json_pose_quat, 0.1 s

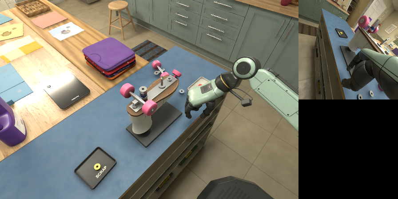R 468 66 89, 0 1 -100, 68 73 0, 18, tips 19 30 149, 20 82 150, 8 52 89, -13 49 79. Camera 269 484 704, 49 -42 -76, -68 -74 -3
{"arm": {"position": [0.468, 0.066, 0.089], "rotation": [0.001, -0.366, -0.931, -0.003], "gripper": 0.018, "thumb": [0.019, 0.030, 0.149], "index": [0.020, 0.082, 0.150], "middle": [0.008, 0.052, 0.089], "ring": [-0.013, 0.049, 0.079]}}

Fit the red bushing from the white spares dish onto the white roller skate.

{"arm": {"position": [0.481, 0.042, 0.087], "rotation": [0.000, -0.365, -0.931, 0.000], "gripper": 0.019, "thumb": [0.019, 0.029, 0.149], "middle": [0.008, 0.053, 0.089]}}
